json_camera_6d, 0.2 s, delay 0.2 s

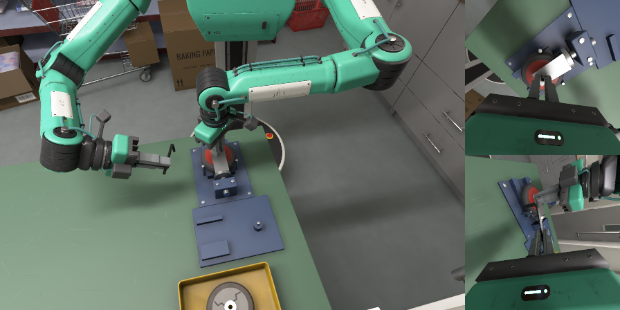R -161 19 656, 85 15 50, 50 -49 -71, 5. L -40 -15 753, 0 59 81, -56 67 -49, 11. Base. Camera 673, 1 -60 -80
{"right": {"position": [-0.161, 0.019, 0.656], "rotation": [-0.142, -0.860, 0.491, 0.502, -0.490, -0.713], "gripper": 0.005}, "left": {"position": [-0.040, -0.015, 0.753], "rotation": [0.831, 0.446, -0.332, -0.556, 0.671, -0.491], "gripper": 0.011}, "base": [0.000, 0.000, 0.000]}

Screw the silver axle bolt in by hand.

{"right": {"position": [-0.161, 0.020, 0.656], "rotation": [-0.142, -0.860, 0.490, 0.502, -0.490, -0.713], "gripper": 0.000}, "left": {"position": [-0.041, -0.014, 0.752], "rotation": [0.101, 0.799, -0.592, -0.995, 0.082, -0.060], "gripper": 0.000}, "base": [0.000, 0.000, 0.000]}
